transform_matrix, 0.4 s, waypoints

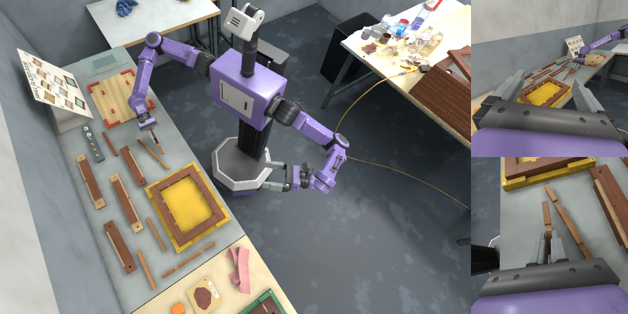R 473 -276 53, 26 66 -71, 93 -37 0, 13. L 392 349 344, 47 -88 -7, -85 -43 -30, 94. Base. Camera 766 453 1179, -38 -26 -89, -61 79 3
right matrix: 0.262 0.931 0.255 0.473 0.658 -0.366 0.658 -0.276 0.706 -0.004 -0.708 0.053; gripper: 0.013
left matrix: -0.236 -0.849 0.473 0.392 -0.203 -0.434 -0.878 0.349 0.950 -0.303 -0.070 0.344; gripper: 0.094
base: 0.000 0.000 0.000

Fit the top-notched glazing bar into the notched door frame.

right matrix: 0.401 0.826 0.396 0.497 0.583 -0.563 0.586 -0.222 0.707 -0.004 -0.707 0.086; gripper: 0.000
left matrix: -0.236 -0.848 0.474 0.392 -0.203 -0.434 -0.878 0.349 0.950 -0.303 -0.070 0.344
